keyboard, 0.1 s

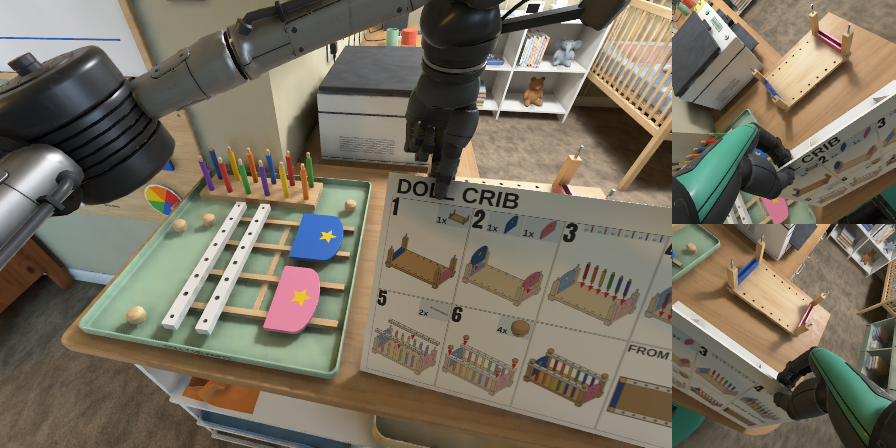R 394 241 238, -11 90 -42, 23 44 87, 0, tips 15 38 124, 24 52 125, 7 51 125, -10 43 56, -22 42 51. L 125 237 318, -11 91 -41, -24 -43 -87, 0, tips 15 -37 124, 23 -51 124, 7 -50 125, -10 -43 56, -22 -42 51. Base. Head 11 34. Camera 492, -2 68 73, 100 3 0

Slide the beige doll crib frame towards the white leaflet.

R> a1 f1 s3 L> a1 s3
